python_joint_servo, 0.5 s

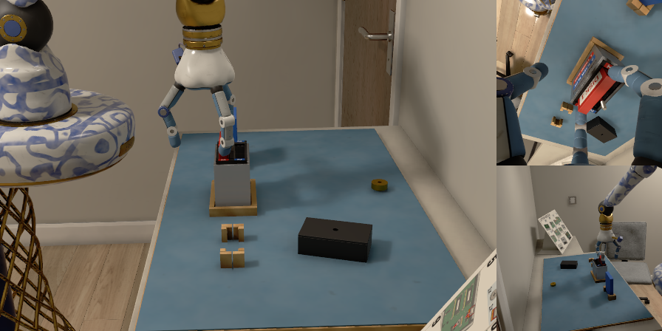R joints -20 24 -40 118 22 46 -50, 440 -91 124, 0 1 -100, 96 28 0, 82, tips 0 -52 147, 40 26 146, -40 26 146. Torso joints 571. Camera 777 -1006 471, -26 89 -38, 96 28 -2
arm.servo_j([-0.347, 0.411, -0.696, 2.063, 0.384, 0.796, -0.870])
arm.gripper.move(0.082)
arm.move_thumb(0.000, -0.052, 0.147)
arm.move_index(0.040, 0.026, 0.146)
arm.move_middle(-0.040, 0.026, 0.146)
torso.move(0.571)

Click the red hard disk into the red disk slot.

arm.servo_j([-0.359, 0.384, -0.710, 2.055, 0.359, 0.823, -0.852])
arm.gripper.move(0.069)
arm.move_index(0.026, 0.026, 0.144)
arm.move_middle(-0.025, 0.025, 0.144)
